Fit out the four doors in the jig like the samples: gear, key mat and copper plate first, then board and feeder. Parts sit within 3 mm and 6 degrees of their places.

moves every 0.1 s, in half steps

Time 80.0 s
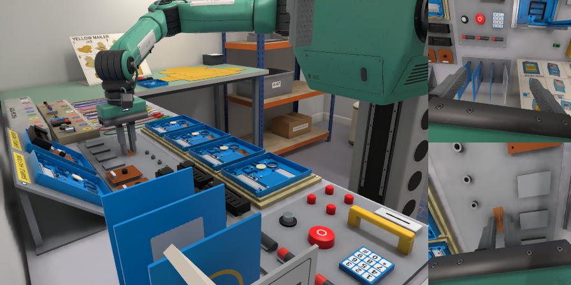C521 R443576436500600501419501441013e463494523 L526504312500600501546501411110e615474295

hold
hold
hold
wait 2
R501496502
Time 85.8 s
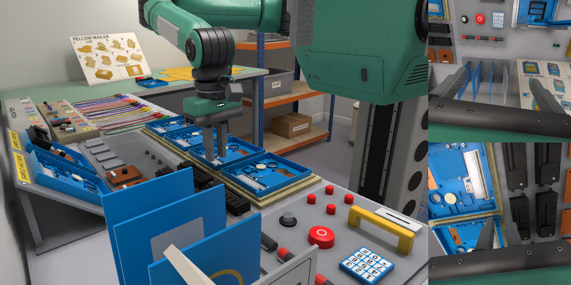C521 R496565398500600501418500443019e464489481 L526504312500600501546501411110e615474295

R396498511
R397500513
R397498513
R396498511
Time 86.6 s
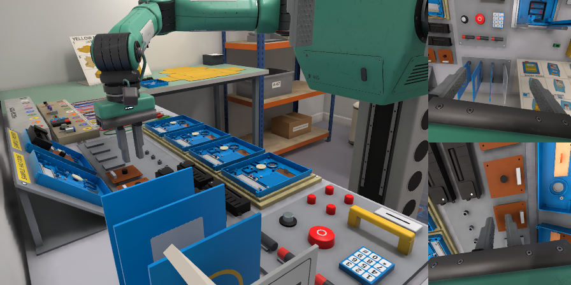C521 R455566402500600501418500443019e461492493 L526505312500600501546501411110e615474295

R458512507
R478508503
R492504503
hold
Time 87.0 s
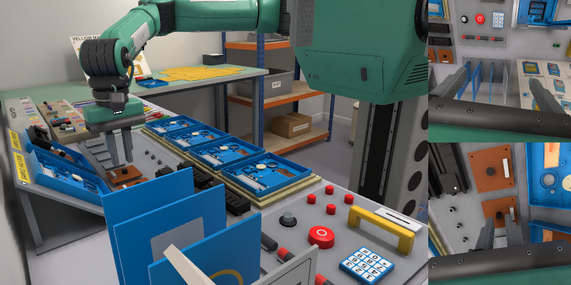C521 R448568403499600501418500443019e462492492 L526505312500600501546501411110e615473295

hold
hold
R502510503500502500500
R502522503
R502524503
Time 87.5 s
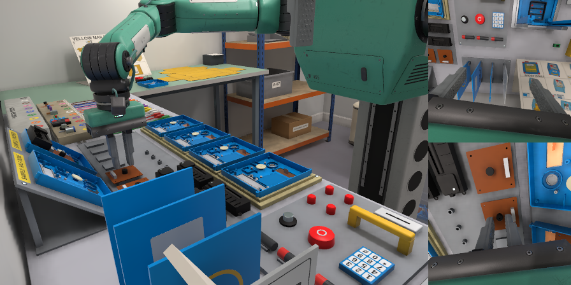C521 R449571403499600501417500444019e461493492 L526505312500600501546501411110e615473295

R501520502
R501512502
hold
hold
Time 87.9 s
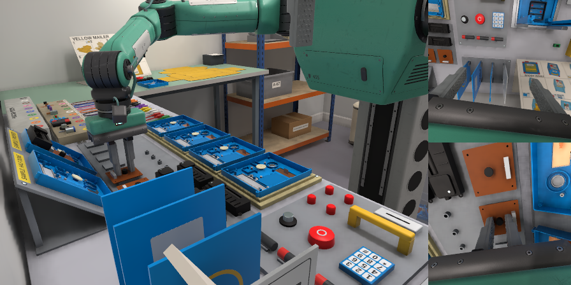C521 R449574403499600501417500444019e461495492 L526505312500600501546501411110e615473295

R501496502500500500481
hold
R501498502
hold
R502496503
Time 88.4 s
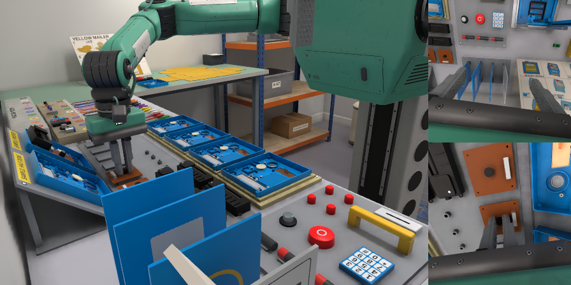C521 R449573403500600501417500444011e462495492 L526505312500600501546501411110e615473295

R502484503
R502470506
R508460522
R513456544
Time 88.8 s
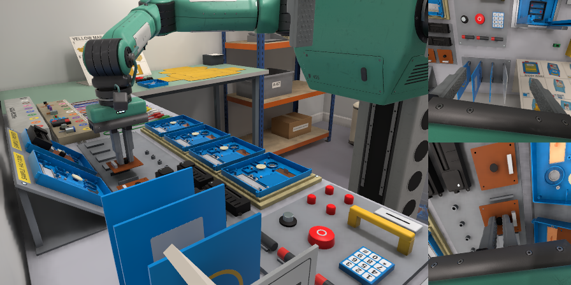C521 R449568404499600501417500444011e461492494 L526505312500600501546501411110e615473295

R522466570
R529484592
R531494605
R531498605
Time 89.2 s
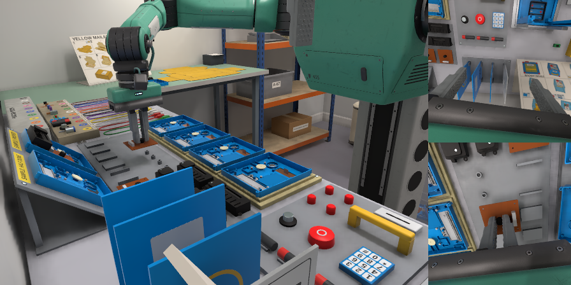C521 R456564425499600501417500444011e462489513 L526504312500600501546501411110e615473295

R533500604e516496594
R533500604e521492595
R532498602
R533500604
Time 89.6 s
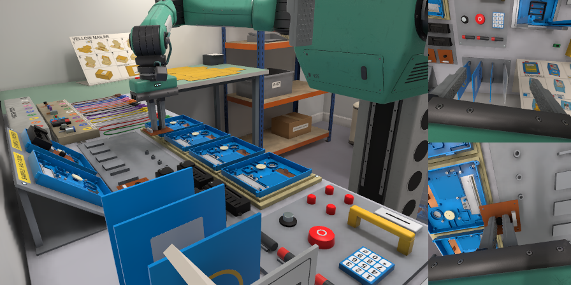C521 R463564447500600500417500444011e466488535 L526505312500600501546501411110e615473295

R534500605
R532500602
R527506588
R523512572
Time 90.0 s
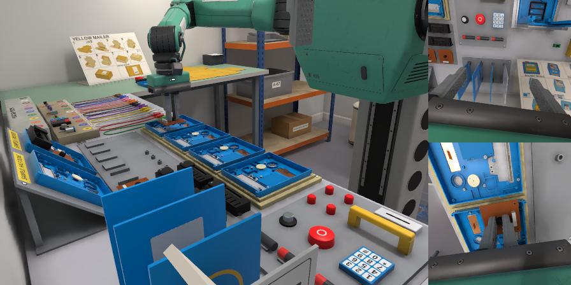C521 R469564466500600500417500444011e477490557 L526504312500600501546501411110e615473295

R516518547502498499500
R508522526
R502514511
hold
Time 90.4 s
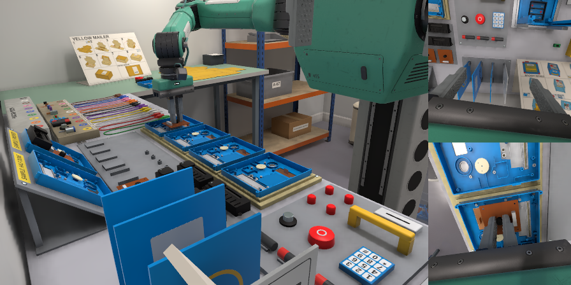C521 R471568473501600501418501443011e481492563 L526505312500600501546501411110e615473295

R502498499
hold
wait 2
R503504501
R503510501501502502500
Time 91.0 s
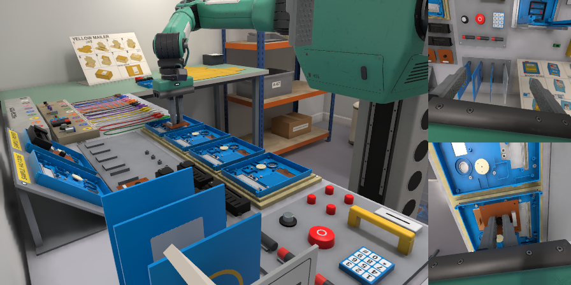C521 R471569473501600501417501444011e480492563 L526504312500600501546501411110e615473295

R501512502
R501512502
hold
hold
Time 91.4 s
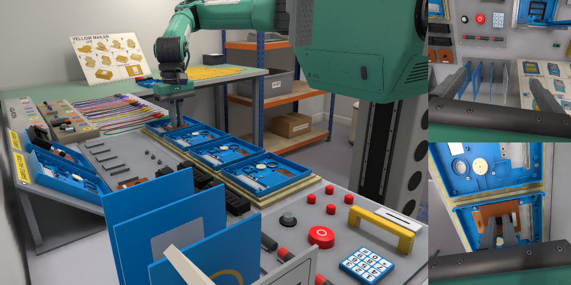C521 R471571473500600501417501444011e480493562 L526504312500600501546501411110e615473295

hold
R501498502498500501510
R501498502498500501507
R503498501500500500500
hold
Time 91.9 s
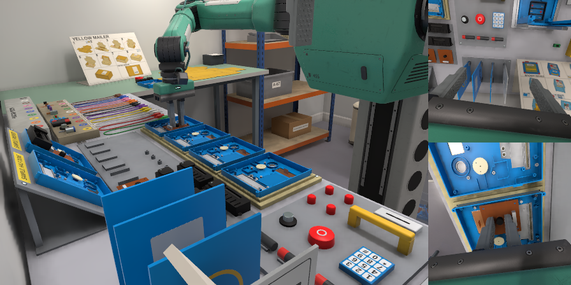C521 R471571473500600501417501444018e480493562 L526504312500600501546501411110e615473295

R500492500
R500480500
R500472486e490482485
R498474458
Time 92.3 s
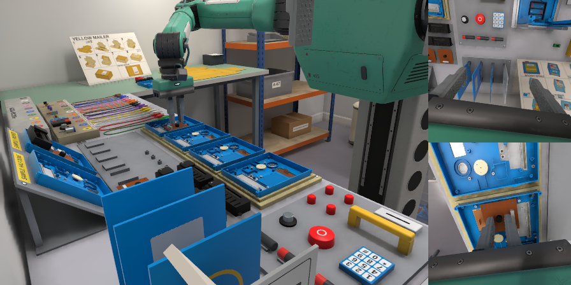C521 R471568472500600501417501444018e480491561 L526504312500600501546501411110e615473295

R493480430
R490490408
R488496399
R490498398500498500500e455492393
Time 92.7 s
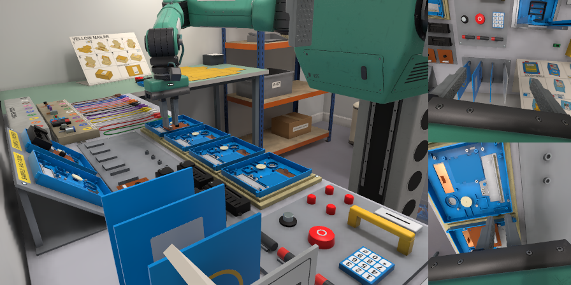C521 R468565456500600502417501444018e469489543 L526505312500600501546501411110e615473295

R489498396
R489496396
R490498398497500499500
R490498400
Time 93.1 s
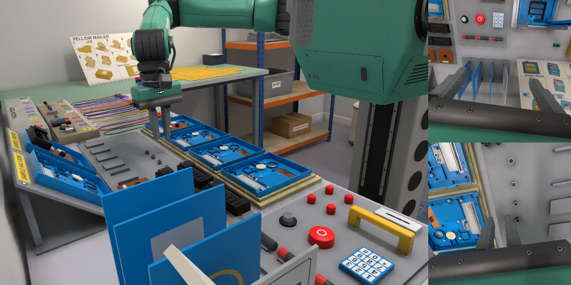C521 R465565430500600502418501443018e463489520 L526504312500600501546501411110e615473295

R488498399498498501500
R488498399e494500397
R488498399
R487498400
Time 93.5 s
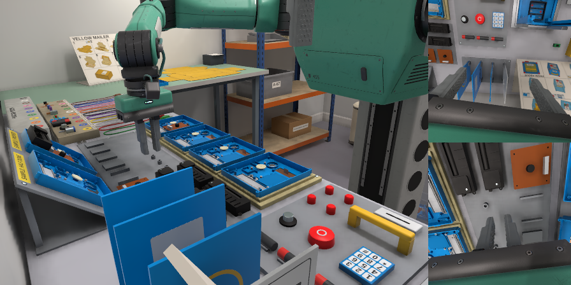C521 R463565410500600502418501443018e461489498 L526504312500600501546501411110e615473295

R489502406
R490502419
R492506440
R495512465
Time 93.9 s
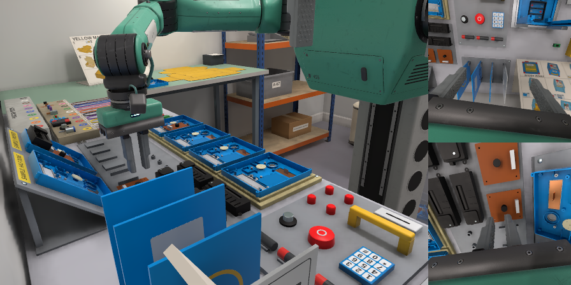C521 R460566389500600502418501443018e464492480 L526505312500600501546501411110e615473295

R497510482
R499504496
hold
hold
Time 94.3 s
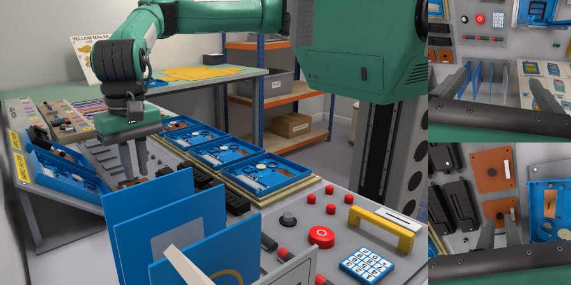C521 R460568386499600501418500443018e464493477 L526504312500600501546501411110e615473295

hold
hold
hold
R501498504
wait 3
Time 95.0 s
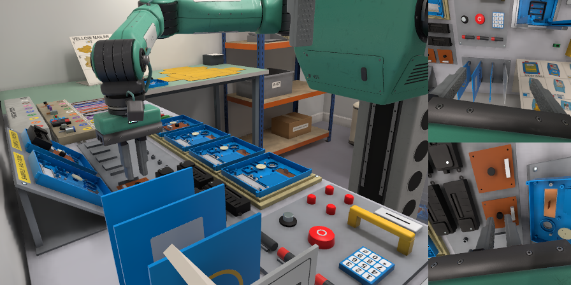C521 R459568386499600501418500443018e464493477 L526505312500600501546501411110e615473295

R501510502
R502522503500502500500
R501526504
R499518503
